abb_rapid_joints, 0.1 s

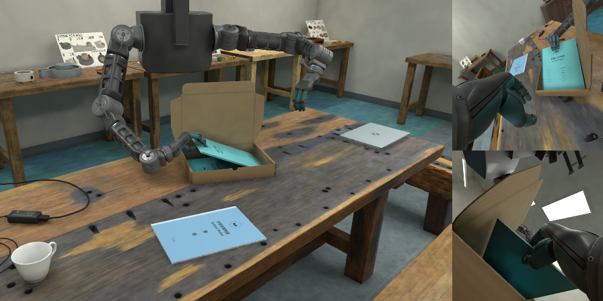R joints 28 21 -43 61 -33 81 58, 475 -15 109, -1 94 -33, -19 32 93, 0, tips 16 42 124, 21 55 126, 3 52 125, -12 50 121. L joints 68 78 -68 95 113 -64 -48, 517 394 252, -1 0 -100, -53 85 0, 34, tips 15 -22 125, 21 -71 126, 4 -71 125, -13 -72 121. Torso joints 338. Base. Camera 1940 -470 711, -87 33 -38, 35 94 3
T_ROB_R: MoveAbsJ [27.8,21.2,-43.3,60.8,-33.2,80.6,57.8], vmax, fine, tool0;
T_ROB_R: g_MoveTo 0.0;
T_ROB_R: Set_thumb [15.8,41.9,123.8];
T_ROB_R: Set_index [21.0,55.2,125.7];
T_ROB_R: Set_middle [2.9,52.0,124.6];
T_ROB_R: Set_ring [-12.5,49.9,120.5];
T_ROB_L: MoveAbsJ [68.0,78.4,-68.4,95.4,112.7,-64.2,-48.0], vmax, fine, tool0;
T_ROB_L: g_MoveTo 33.9;
T_ROB_L: Set_thumb [15.3,-22.4,124.8];
T_ROB_L: Set_index [20.8,-71.3,125.7];
T_ROB_L: Set_middle [3.6,-71.2,125.4];
T_ROB_L: Set_ring [-12.6,-71.7,121.3];
Set_torso [338.2];
Set_base [0.0,0.0,0.0];

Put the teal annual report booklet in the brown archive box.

T_ROB_R: MoveAbsJ [28.5,23.0,-45.3,61.8,-36.3,77.6,59.4], vmax, fine, tool0;
T_ROB_R: Set_thumb [14.8,52.9,119.8];
T_ROB_R: Set_index [20.0,47.2,122.7];
T_ROB_R: Set_middle [3.9,49.0,123.6];
T_ROB_R: Set_ring [-12.6,48.4,119.8];
T_ROB_L: g_MoveTo 33.5;
T_ROB_L: Set_thumb [15.4,-22.9,124.7];
T_ROB_L: Set_index [20.8,-71.3,125.6];
T_ROB_L: Set_middle [3.6,-71.4,125.4];
T_ROB_L: Set_ring [-12.6,-71.2,121.3];
